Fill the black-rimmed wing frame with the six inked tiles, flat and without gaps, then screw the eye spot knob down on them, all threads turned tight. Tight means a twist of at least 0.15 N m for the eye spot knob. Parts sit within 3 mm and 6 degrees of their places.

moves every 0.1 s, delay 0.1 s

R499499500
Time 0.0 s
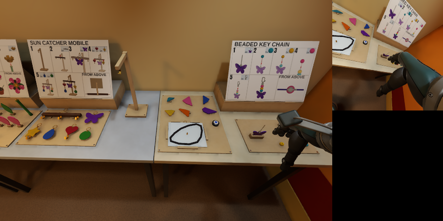C545 R580586298500600499540501592096t515488623i521606624m504606625r487607622l472604602e621575222

B502500505
B508502517
R498500500 B516504534
B523506550
B528507562
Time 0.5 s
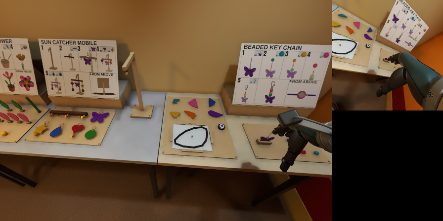C545 R580586299500600499540500592096t515488623i521606624m504606625r487607622l472604602e621575220

B531509568
B532509570
B530508566
B526507558
B521506546
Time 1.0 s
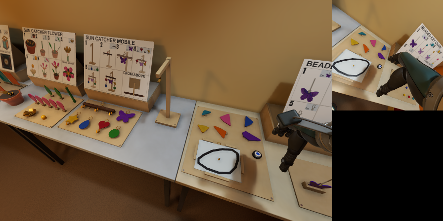C545 R580586298500600499539501592096t515488623i521606624m504606625r487607622l472604602e621575218

B514504531
B506501514
hold
hold
hold
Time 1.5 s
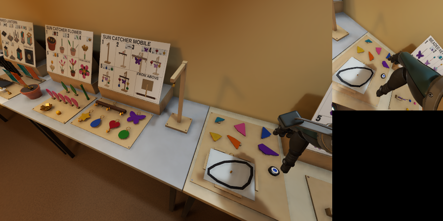C545 R580586297500600499540501592096t515488623i521606624m504606625r487607622l472604602e621575222

hold
hold
hold
hold
hold
Ri499500500m500495500r500499500
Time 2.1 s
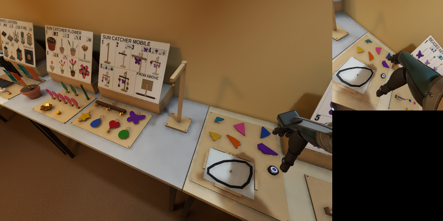C545 R580586298500600499540501592096t515488623i521606624m504606625r487607622l472604602e621575222

Ri497500500m500471496r500482501l500495503
Ri495500500m501446477r501452490l503467506
Ri495500500m502447460r502437461l507440489
Rm502468455r502455449l507442460
Rl502470454
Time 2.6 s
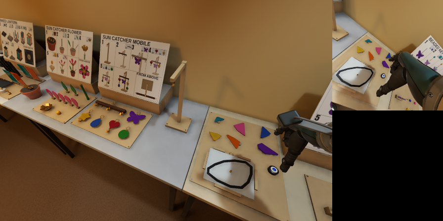C545 R580586298500600499540501592074t515488623i516605624m505549595r489547598l477556602e621575222

Rm500499489r501498480l501494469
Rm500499496l501501491
Rr500500495l501500496
Rr500500498
hold
